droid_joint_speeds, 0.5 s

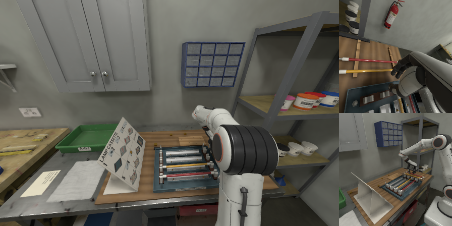R joints 9 18 95 -65 105 93, 533 -198 114, 1 1 -100, -59 -80 -1, 30, tips 21 41 177, 34 92 178, 9 92 178, -14 57 94, -30 55 84. Torso joints 435. Base. Head -5 28. Camera 33 149 680, 88 -7 -46, -8 -100 0

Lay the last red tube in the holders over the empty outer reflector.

[0.24, -0.07, 0.13, 0.06, -0.71, -0.36, 0.78, 0.000, 0.000, 0.000, 0.000, 0.000, 0.000, 0.000, 0.000, 0.000, 0.000, 0.000, 0.000, 0.000, 0.000, 0.000, 0.000, 0.000, 0.000, 0.000, 0.00, 0.00]
